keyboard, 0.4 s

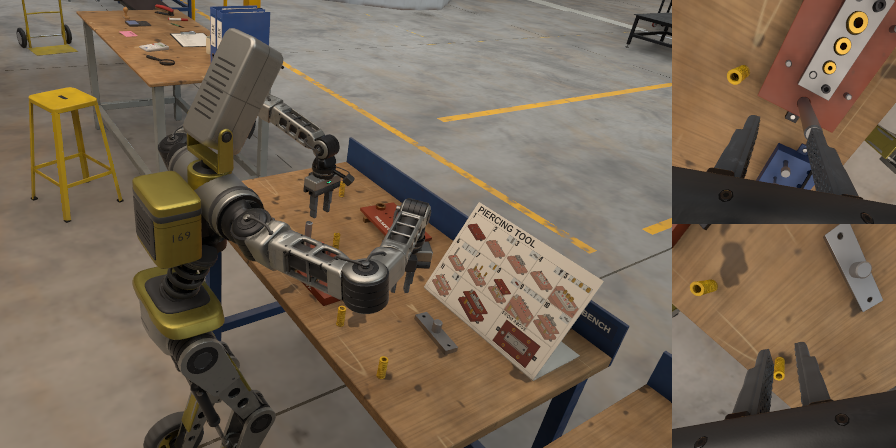R 244 841 1130, 0 100 0, 100 0 8, 22. L 42 868 1516, 1 100 0, -67 1 -74, 47. Base. Camera 1032, 5 51 86, 99 -10 0

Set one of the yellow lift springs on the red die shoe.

L> d56 f53 w39 x1
